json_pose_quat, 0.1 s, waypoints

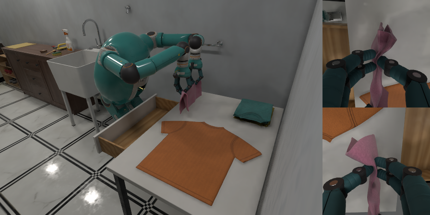R 500 -134 925, 0 -1 -100, -100 5 0, 1, tips 0 -13 145, 12 4 146, -12 6 147. L 514 9 926, 1 -1 -100, 100 -6 1, 0, tips 0 10 145, 12 -9 145, -12 -7 145. Base. Camera 927 -1049 1408, -46 73 -50, 86 50 -6
{"right": {"position": [0.500, -0.134, 0.925], "rotation": [0.004, 0.688, -0.726, 0.004], "gripper": 0.001, "thumb": [0.000, -0.013, 0.145], "index": [0.012, 0.004, 0.146], "middle": [-0.012, 0.006, 0.147]}, "left": {"position": [0.514, 0.009, 0.926], "rotation": [0.005, 0.729, 0.684, 0.000], "gripper": 0.000, "thumb": [0.000, 0.010, 0.145], "index": [0.012, -0.009, 0.145], "middle": [-0.012, -0.007, 0.145]}, "base": [0.000, 0.000, 0.000]}

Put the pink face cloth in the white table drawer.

{"right": {"position": [0.489, -0.150, 0.925], "rotation": [0.009, 0.691, -0.723, 0.002], "gripper": 0.000, "thumb": [0.000, 0.020, 0.124], "index": [0.012, -0.020, 0.131], "middle": [-0.012, -0.021, 0.131]}, "left": {"position": [0.502, -0.007, 0.925], "rotation": [0.004, 0.731, 0.682, 0.001], "thumb": [0.000, -0.021, 0.124], "index": [0.012, 0.015, 0.133], "middle": [-0.012, 0.016, 0.133]}, "base": [0.000, 0.000, -0.001]}
